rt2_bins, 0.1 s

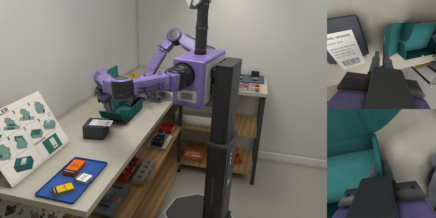R 566 -101 26, 54 5 -84, 19 -98 7, 16. L 473 247 122, 6 -30 -95, 3 -95 30, 14. Base. Camera -544 1547 768, 43 -82 -37, -88 -47 1

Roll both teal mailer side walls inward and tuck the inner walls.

0 128 128 128 128 128 128 218 130 122 116 127 129 131 216 128 128 128
